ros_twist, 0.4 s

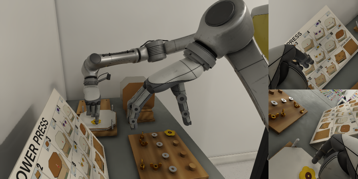R 734 -141 69, 0 0 -100, -17 98 0, 34, tips 13 16 134, 17 85 136, 7 47 80, -11 43 71. L 519 218 257, 0 0 -100, -100 0 0, 104, tips 9 10 133, 25 -112 135, 6 -113 135, -11 -113 131. Base. Camera 599 571 454, -5 -94 -33, -100 5 2

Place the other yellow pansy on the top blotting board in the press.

right_twist: {linear: {x: -0.032, y: 0.008, z: 0.092}, angular: {x: 0.00, y: 0.00, z: 0.04}}
right_gripper: {position: 0.034}
right_thumb: {thumb_x: 0.000, thumb_y: 0.000, thumb_z: 0.000}
right_index: {index_x: 0.000, index_y: 0.000, index_z: 0.000}
right_middle: {middle_x: 0.000, middle_y: 0.000, middle_z: 0.000}
right_ring: {ring_x: 0.000, ring_y: 0.000, ring_z: 0.000}
left_twist: {linear: {x: 0.000, y: 0.000, z: 0.000}, angular: {x: 0.00, y: 0.00, z: 0.00}}
left_gripper: {position: 0.104}
left_thumb: {thumb_x: 0.000, thumb_y: 0.000, thumb_z: 0.000}
left_index: {index_x: 0.000, index_y: 0.000, index_z: 0.000}
left_middle: {middle_x: 0.000, middle_y: 0.000, middle_z: 0.000}
left_ring: {ring_x: 0.000, ring_y: 0.000, ring_z: 0.000}
cmd_vel: {linear: {x: 0.000, y: 0.000}, angular: {z: 0.000}}
